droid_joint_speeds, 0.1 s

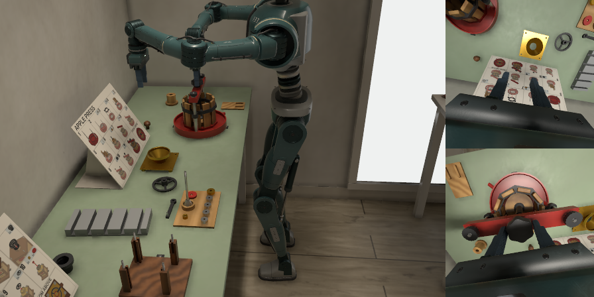R joints 87 24 -95 108 -93 85 -100, 389 -41 234, -1 1 -100, -7 100 1, 53. L joints 95 35 -87 73 -88 97 -142, 559 223 334, 0 1 -100, 1 100 1, 44. Torso joints 489. Base. Camera 43 1803 973, 11 -86 -51, -99 -11 -4

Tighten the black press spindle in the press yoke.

[-0.07, 0.02, 0.07, -0.01, -0.02, 0.03, 2.08, 0.57, 0.00, 0.00, 0.00, 0.00, 0.00, 0.00, 0.00, 0.60, 0.000, 0.000, 0.000, 0.00]
